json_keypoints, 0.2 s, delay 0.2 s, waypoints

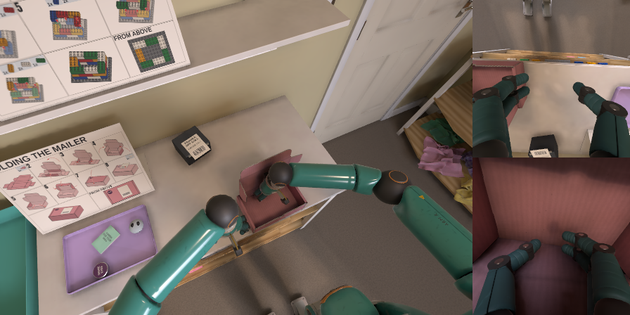R 554 -37 23, 18 0 -98, -23 97 -4, 32, tips 0 -25 146, 12 25 147, -12 24 147. L 437 169 152, -1 -1 -100, 0 100 -1, 69, tips 0 44 146, 12 -43 147, -12 -43 147. Base. Camera 285 199 891, 45 -19 -87, -41 -91 -1
{"right": {"points": [532.7, -37.7, 141.4, 560.0, -62.6, 24.2, 548.0, -11.7, 22.3], "thumb": [0.0, -25.0, 145.7], "index": [11.5, 24.9, 146.7], "middle": [-11.5, 24.0, 146.8]}, "left": {"points": [438.1, 170.0, 272.3, 437.1, 213.9, 152.0, 437.5, 124.6, 152.5], "thumb": [0.0, 43.6, 145.6], "index": [11.5, -42.8, 146.5], "middle": [-11.5, -42.7, 146.5]}, "base": [0.0, 0.0, 0.000]}

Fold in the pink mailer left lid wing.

{"right": {"points": [537.3, -38.2, 153.3, 564.9, -63.8, 36.4, 552.8, -12.1, 34.2], "thumb": [0.0, -25.6, 145.8], "index": [11.5, 25.6, 147.0], "middle": [-11.5, 23.8, 147.6]}, "left": {"points": [438.4, 169.6, 270.4, 437.1, 213.5, 150.1, 437.4, 124.1, 150.7], "thumb": [0.0, 43.9, 145.6], "index": [11.5, -43.1, 146.6], "middle": [-11.5, -43.0, 146.5]}, "base": [-0.1, 0.0, 0.000]}
